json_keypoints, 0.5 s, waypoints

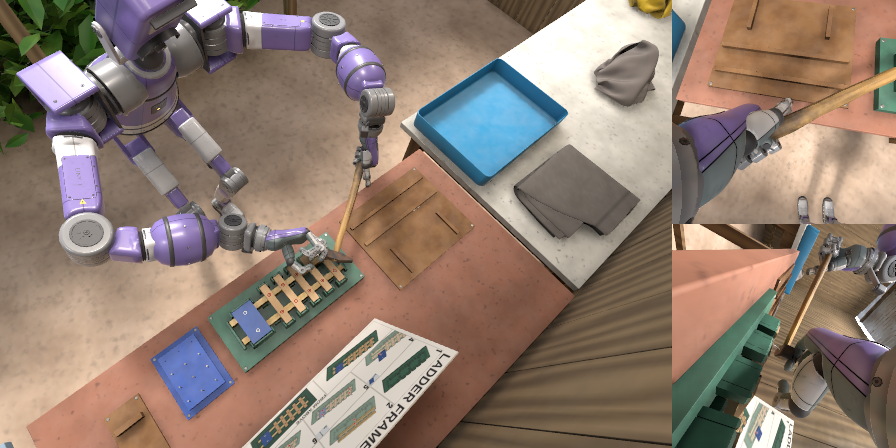R 707 -43 880, 99 -10 -13, 11 99 10, 8, tips 17 31 106, 17 64 108, 6 44 74, -10 40 66. L 558 236 846, -44 -51 -74, -71 -32 63, 0, tips 64 -97 78, 22 -38 62, 6 -41 52, -12 -41 47. Base. Camera 890 -285 1770, -23 36 -90, 74 67 8
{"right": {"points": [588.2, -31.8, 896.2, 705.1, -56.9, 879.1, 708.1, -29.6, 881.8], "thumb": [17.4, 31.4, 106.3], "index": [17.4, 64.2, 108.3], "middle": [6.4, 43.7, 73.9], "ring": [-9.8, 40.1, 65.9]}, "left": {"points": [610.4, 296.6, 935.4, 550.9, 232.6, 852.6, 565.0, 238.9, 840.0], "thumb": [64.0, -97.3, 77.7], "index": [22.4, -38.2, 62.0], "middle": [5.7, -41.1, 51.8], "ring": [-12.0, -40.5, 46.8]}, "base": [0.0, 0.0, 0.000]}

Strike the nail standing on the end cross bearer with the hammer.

{"right": {"points": [588.3, -33.8, 872.3, 705.2, -57.5, 855.0, 707.7, -34.9, 856.0], "thumb": [17.4, 31.0, 106.4], "index": [19.3, 54.7, 104.9], "middle": [6.3, 43.7, 73.4], "ring": [-9.8, 39.9, 65.4]}, "left": {"points": [612.0, 298.3, 934.5, 553.0, 234.0, 851.6, 567.3, 240.1, 839.1], "thumb": [64.5, -96.0, 79.3], "index": [22.4, -39.3, 58.5], "middle": [5.1, -44.7, 52.2], "ring": [-12.2, -42.1, 46.3]}}
